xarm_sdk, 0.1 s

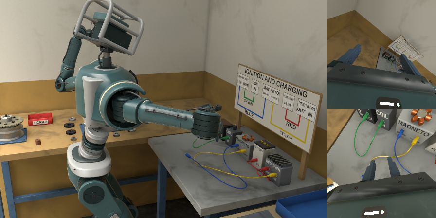R 478 -119 110, 45 42 -79, 69 -73 0, 34. L 172 416 463, 96 -5 -29, 7 -91 41, 110. Base. Camera -214 -1315 732, 33 88 -34, 94 -34 3
right.set_servo_cartesian([478.3, -119.3, 110.4, 179.7, -38.1, 43.5])
right.set_gripper_position(265)
left.set_servo_cartesian([172.5, 415.5, 462.9, 125.1, -59.7, 55.6])
left.set_gripper_position(850)
base.move(0.0, 0.0, 0.0)

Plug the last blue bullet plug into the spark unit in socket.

right.set_servo_cartesian([456.3, -121.8, 108.3, 179.7, -38.1, 53.2])
base.move(0.2, 0.0, 0.0)
